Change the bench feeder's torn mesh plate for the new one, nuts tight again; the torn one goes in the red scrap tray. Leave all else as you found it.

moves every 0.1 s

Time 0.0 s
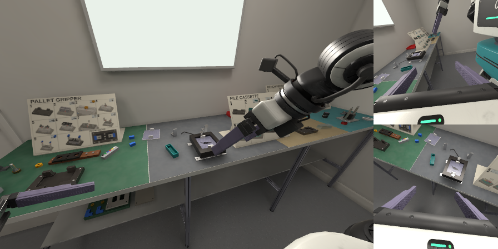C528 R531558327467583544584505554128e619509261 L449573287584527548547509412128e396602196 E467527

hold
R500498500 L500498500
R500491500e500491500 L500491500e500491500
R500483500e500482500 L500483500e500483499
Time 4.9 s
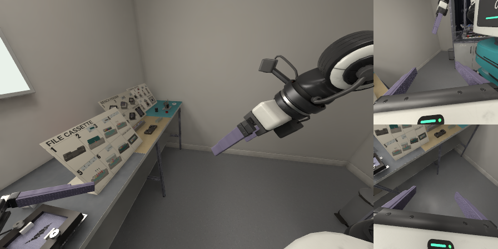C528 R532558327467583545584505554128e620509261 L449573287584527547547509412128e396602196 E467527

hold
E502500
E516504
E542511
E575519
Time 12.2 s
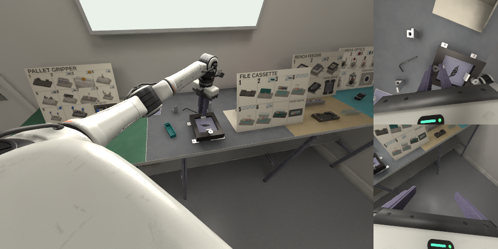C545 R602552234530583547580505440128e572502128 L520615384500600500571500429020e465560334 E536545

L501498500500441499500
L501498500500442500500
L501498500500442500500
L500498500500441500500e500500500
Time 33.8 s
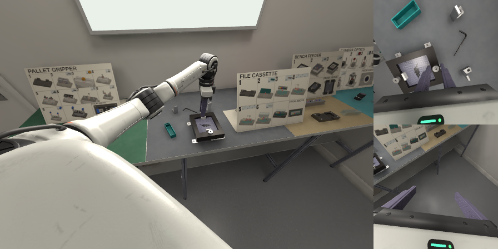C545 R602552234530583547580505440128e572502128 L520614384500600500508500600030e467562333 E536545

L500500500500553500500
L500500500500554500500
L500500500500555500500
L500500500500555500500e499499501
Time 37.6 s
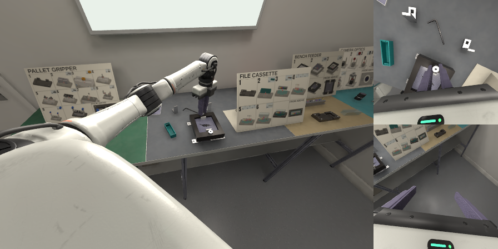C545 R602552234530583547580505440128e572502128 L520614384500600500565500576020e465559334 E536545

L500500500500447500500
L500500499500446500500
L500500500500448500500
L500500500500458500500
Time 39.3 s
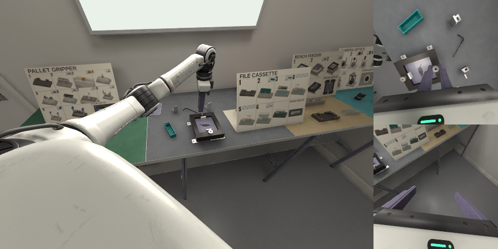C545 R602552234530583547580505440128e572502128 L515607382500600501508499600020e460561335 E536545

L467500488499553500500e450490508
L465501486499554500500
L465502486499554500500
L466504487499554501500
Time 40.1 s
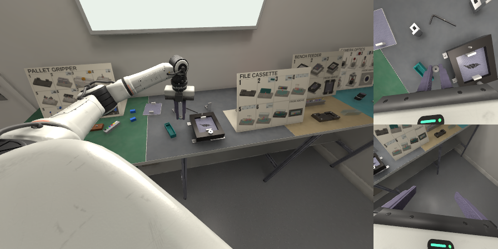C545 R602552234530583547580505441128e572502128 L490615373500600500599500484020e427559334 E536545

L498532499500551500500
L500528500500546499500
L500521500500531499500
L500513500501515500513
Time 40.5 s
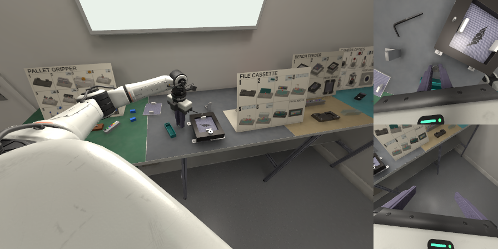C545 R602552234530583547580505440128e572502128 L489628373500600499569500427020e426562333 E536545

L500507500
L501502500500501500500
hold
hold
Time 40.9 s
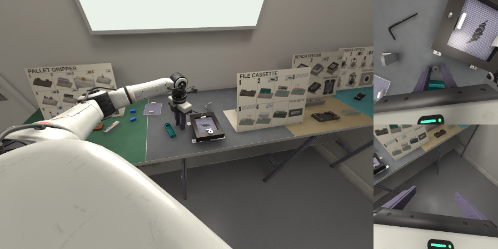C545 R602552234530583547580505440128e572502128 L490629373500600500565500424033e426563333 E536545

hold
hold
hold
L500492500500511500500
L500483500500525500500
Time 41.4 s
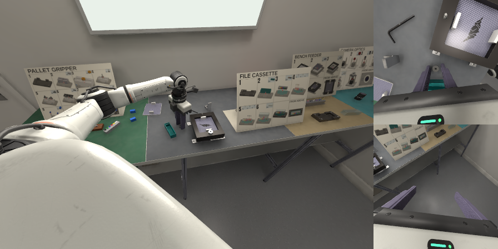C545 R602552234530583547580505440128e572502128 L490627373500600500555500417033e426562333 E536545

L500474500500540500500
L500468500500551500500
L503466498500556500500
L507468495499557500500
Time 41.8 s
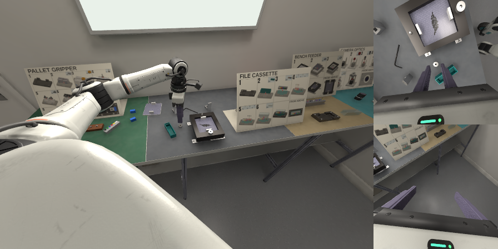C545 R602552234530583547580505440128e572502128 L490613372500600500482500402033e426556335 E536545

L515475490500557500500
L523483485500557500503
L528491482500558501500
L530497480500558501500
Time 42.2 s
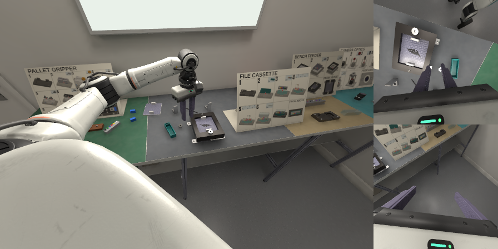C545 R602552234530583547580505440128e572502128 L501607366500600500412500452034e432553337 E536545

L531500480500557500500
L531500480499557500500
L532500479500557500500
L532500479500557500500
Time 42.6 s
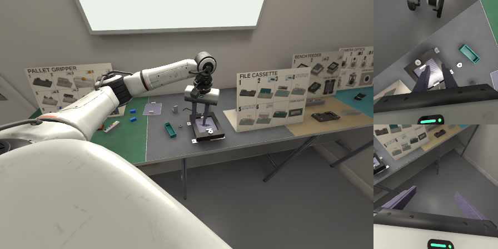C545 R602552234530583547580505440128e572502128 L515607356500600500407500536036e442553338 E536545

L531500480500557500500
L528500482500555500500
L521502486500544500500
L514504491500530499500
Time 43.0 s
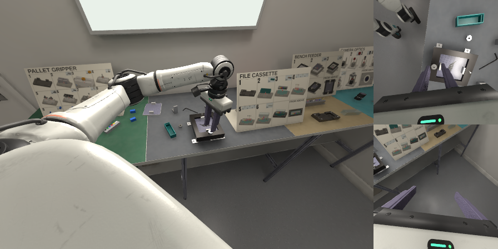C545 R602552234530583547580505440128e572502128 L525607349500600500455500589036e452552338 E536545

L507503496500516499500
hold
hold
L500507500
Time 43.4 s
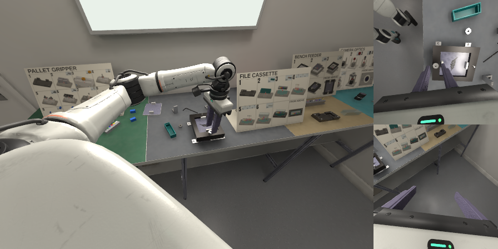C545 R602552234530583547580505440128e572502128 L527608349500600500464500593036e453552338 E536545

L500513500
L499515501
L500513501
L500509500
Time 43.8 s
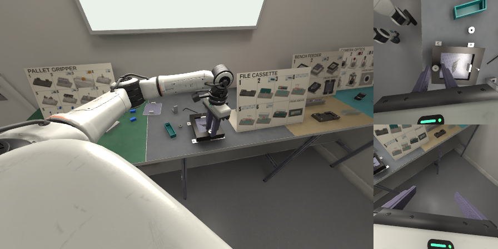C545 R602552234530583547580505440128e572502128 L527614349500600500463500593036e452554338 E536545

hold
hold
L500499500500500500463
hold
hold
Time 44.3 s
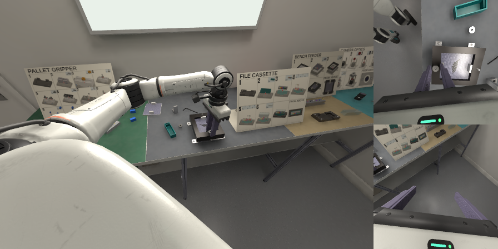C545 R602552234530583547580505440128e572502128 L527614349500600500463500593021e452555338 E536545

hold
hold
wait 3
L500500500500479500500
L500500500500457500500
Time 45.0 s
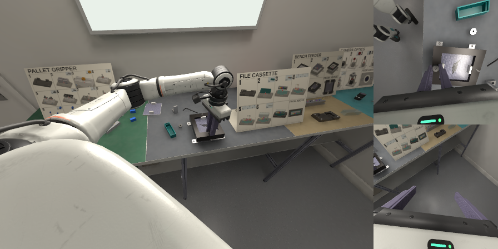C545 R602552234530583547580505440128e572502128 L527614349500600500452500588020e452555338 E536545

L500500500500447500500
L500500500500443500500
L500500500500442500500
L500500501500442500500
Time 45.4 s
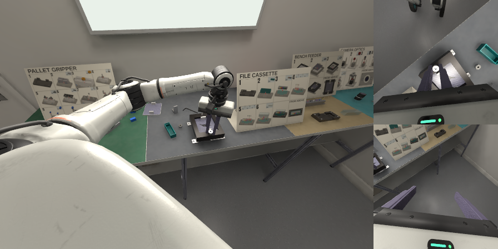C545 R602552234530583547580505440128e572502128 L527614349500600500402500522020e453557337 E536545

L500500501500441500500e502510497
L500500501500441500500
L500500501500441500500
L500500500500441500500
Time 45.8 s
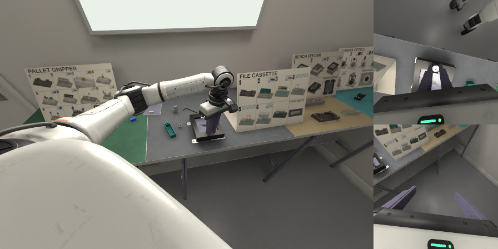C545 R602552234530583547580505440128e572502128 L527614349500600500422500438020e454561336 E536545

L500500500500441500500
L500500500500442500500e499500500
L500500500500442500500
L500500500500441500500
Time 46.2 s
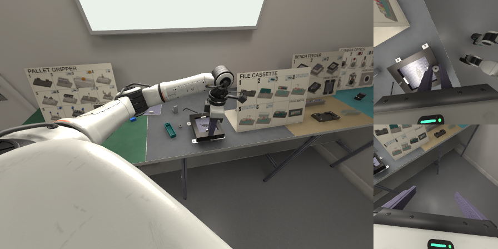C545 R602552234530583547580505440128e572502128 L527614349500600500500500400020e454562336 E536545

L500500500500441500500e499500500
L500500500500441500500e497494502
L500500500500441500500
L500500500500442500500
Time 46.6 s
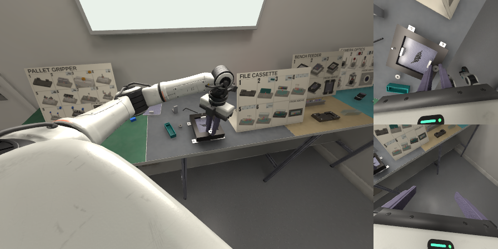C545 R602552234530583547580505440128e572502128 L527614349500600500578500438020e454561336 E536545

L500500500500442500500e499499500
L500500500500441500500
L500500500500441500500
L500500500500441500500e499500500
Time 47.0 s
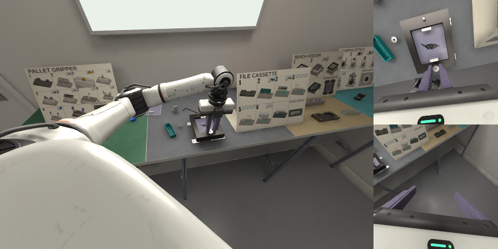C545 R602552234530583547580505440128e572502128 L527614349500600500598500522020e454562335 E536545

L500500500500441500500e498495502
L500500500500442500500
L500500500500445500500
L500500500500452500510
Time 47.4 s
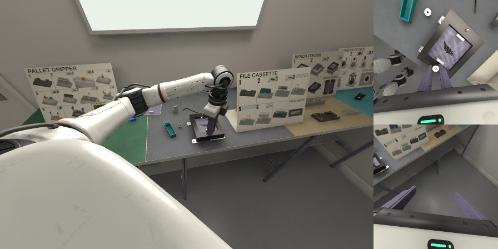C545 R602552234530583547580505440128e572502128 L527614349500600500546500589020e454562336 E536545

L500500500500471500500
hold
hold
L500500500500500500500
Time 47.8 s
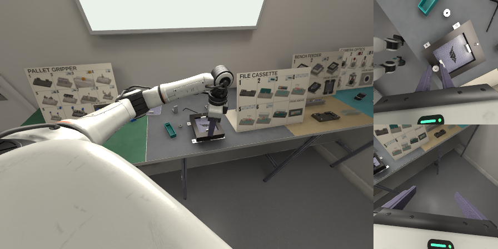C545 R602552234530583547580505440128e572502128 L527614349500600500522500598030e454563335 E536545

hold
L500500500500503500500
L500500500500521500500
L500500500500539500500
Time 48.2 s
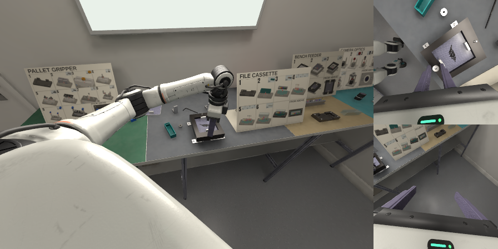C545 R602552234530583547580505440128e572502128 L527614349500600500528500596030e454562335 E536545

L500500501500550500500
L500500500500555500500
L500500500500557500500
L500500500500557500500
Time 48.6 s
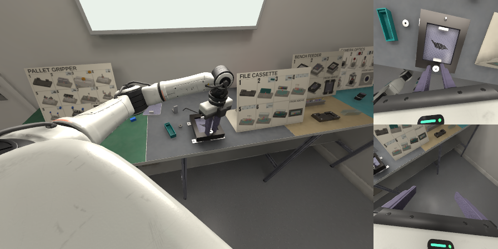C545 R602552234530583547580505440128e572502128 L527614349500600500592500540030e454560336 E536545

L500500500500556500500
L500500500500556500500
L500499500500557499500
L500500500500557499500
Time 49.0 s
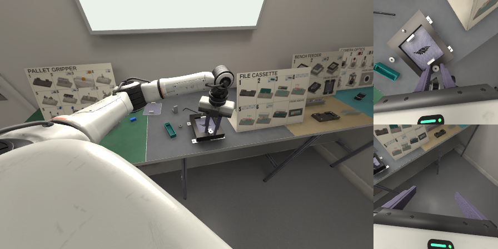C545 R602552234530583547580505440128e572502128 L527614349500600500590500456030e453557337 E536545

L500500500500556500500
L500500500500556500500
L500500500500557500500
L500501500500557500500
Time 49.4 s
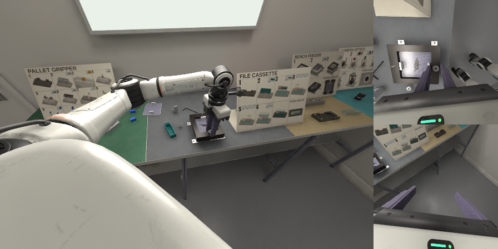C545 R602552234530583547580505440128e572502128 L526614349500600500525500403030e453555338 E536545

L500500500500557500500
L500500500500556500500
L500500500500556500500
L500500500500557500500
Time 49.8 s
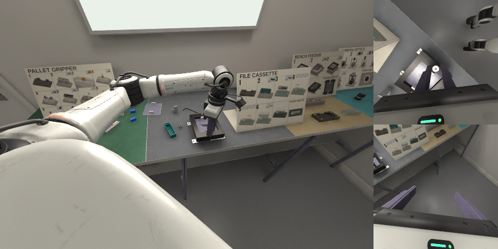C545 R602552234530583547580505440128e572502128 L527614349500600500443500418030e452553338 E536545

L500500500500557500500
L500500500500556500500
L500500500500556500500
L500500500500557500500
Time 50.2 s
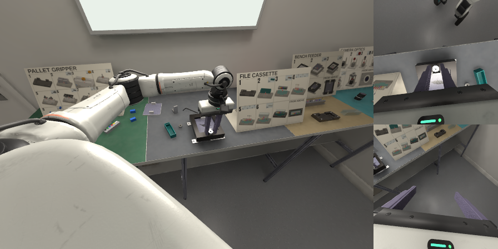C545 R602552234530583547580505440128e572502128 L527614349501600500400501491030e452551338 E536545

L500500500500557501500
L500500500500557501500
L500500500500557500500
L500500500500553500470
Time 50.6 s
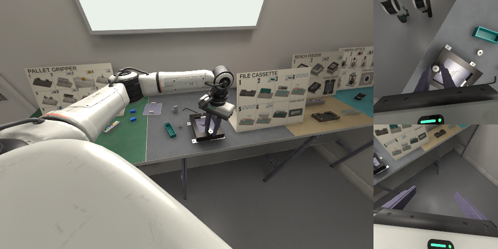C545 R602552234530583547580505440128e572502128 L527614349500600500429500570030e452550338 E536545

L500500500500539500500
L500500500500524500500
L500500500500511500500
hold
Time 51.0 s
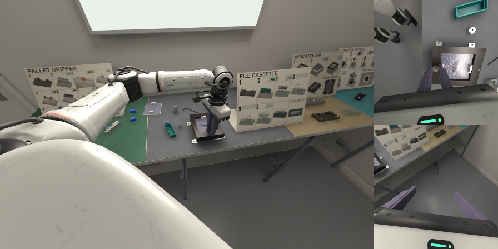C545 R602552234530583547580505440128e572502128 L527614349500600500463500593020e452549339 E536545

hold
hold
hold
L500500500500479500500
L500500500500457500500
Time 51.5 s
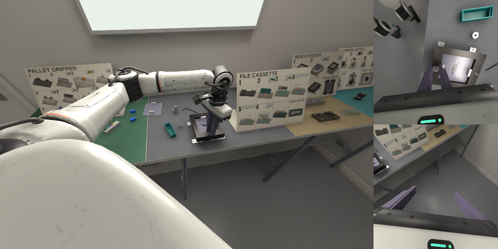C545 R602552234530583547580505440128e572502128 L527614349500600500452500588020e452549339 E536545

L500500500500447500500
L500500500500444500500
L500500500500442500500
L500500500500441500500
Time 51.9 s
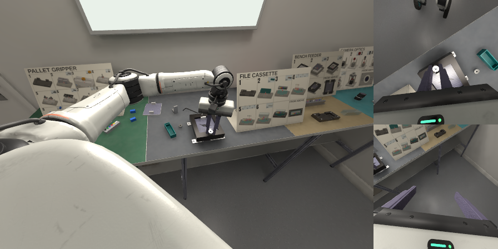C545 R602552234530583547580505440128e572502128 L527614349500600500401500511020e452551338 E536545

L500500500500441500500
L500500500500442500500
L500500500500442500500
L500500500500441500500
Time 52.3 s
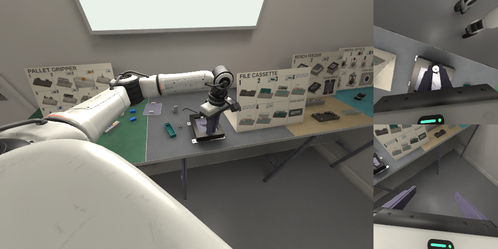C545 R602552234530583547580505440128e572502128 L527614349500600500429500430020e452552338 E536545

L500500500500441500500
L500500500500441500500
L500500500500442500500
L500500500500442500500
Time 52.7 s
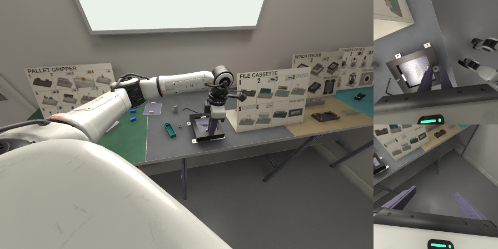C545 R602552234530583547580505440128e572502128 L527614349500600500510500401020e453554338 E536545

L500500500500441500500
L500500500500441500500
L500500500500441500500
L500500500500441500500
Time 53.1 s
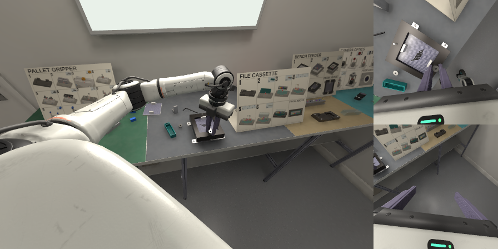C545 R602552234530583547580505440128e572502128 L527614349500600500584500446020e453556337 E536545

L500500500500442500500
L500500500500442500500
L500500500500441500500
L500500500500441500500
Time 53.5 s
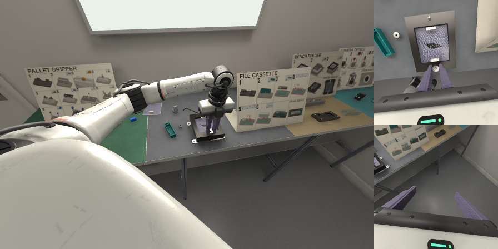C545 R602552234530583547580505440128e572502128 L527614349500600500595500532020e454559337 E536545

L500500500500442500500
L500500500500442500500
L500500500500445500500
L500500500500452500510
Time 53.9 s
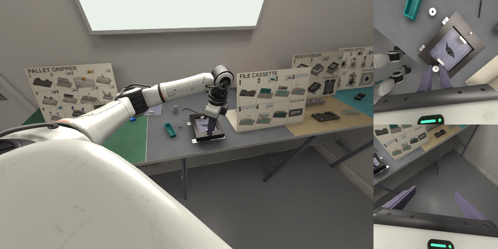C545 R602552234530583547580505440128e572502128 L527614349500600500539500592020e454562336 E536545

L500500500500471500500
L500500500500490500500
hold
L500500500500504500500
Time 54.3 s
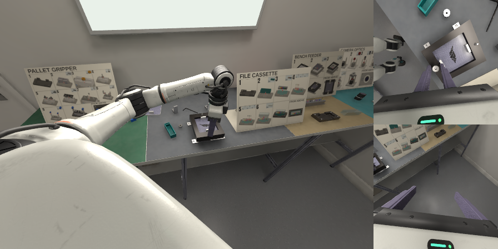C545 R602552234530583547580505440128e572502128 L527614349500600500523500597030e454563335 E536545

L500500500500521500500
L500500500500539500500
L500500500500550500500
L500500500500555500500
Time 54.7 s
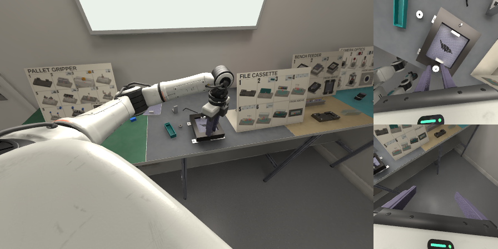C545 R602552234530583547580505440128e572502128 L527614349500600500575500566030e454561336 E536545

L500500500500556500500
L500500500500557500500
L500500500500557500500
L500500500500556499500
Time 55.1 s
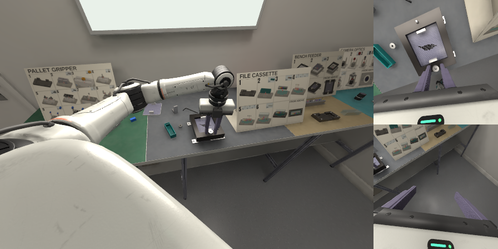C545 R602552234530583547580505440128e572502128 L527614349500600500599500486030e453558337 E536545

L500500500500556499500
L500500500500557500500
L500500500500557500500
L500500500500557500500
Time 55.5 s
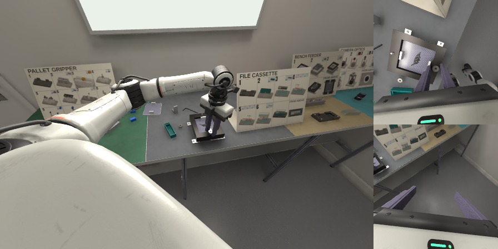C545 R602552234530583547580505440128e572502128 L527614349500600500554500416030e453556337 E536545

L500500500500557500500
L500500500500556500500
L500500500500556500500
L500500500500557500500
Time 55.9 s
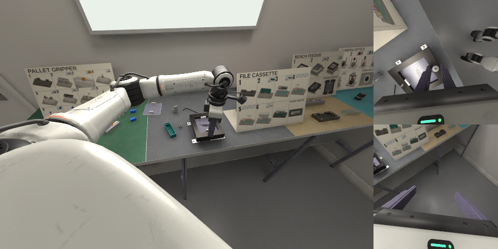C545 R602552234530583547580505440128e572502128 L527614349500600500471500404030e452554338 E536545

L500500500500557500500
L500500500500556500500
L500500500500556500500
L500500500500557500500
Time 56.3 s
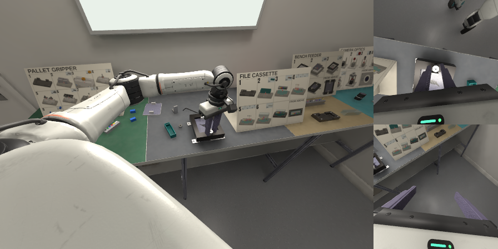C545 R602552234530583547580505440128e572502128 L527614349500600500408500460030e452552338 E536545

L500500500500557500500
L500500501500556500500
L500500501500556500500
L500500500500557500500
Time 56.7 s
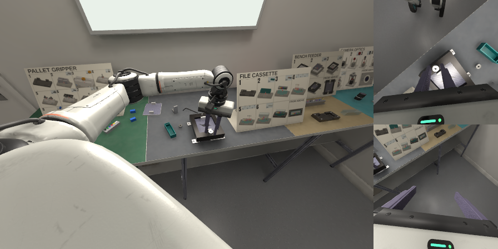C545 R602552234530583547580505440128e572502128 L527614349500600500410500544030e452550338 E536545

L500500499500557500500
L500500500500554500470
L500500500501540500500
L500500500501523500500
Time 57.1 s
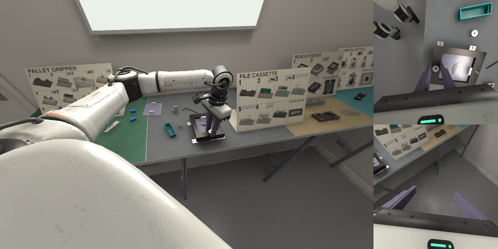C545 R602552234530583547580505440128e572502128 L527614349500600500459500591030e452549339 E536545

L500500500500511500500
hold
hold
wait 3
L500500500500479500500
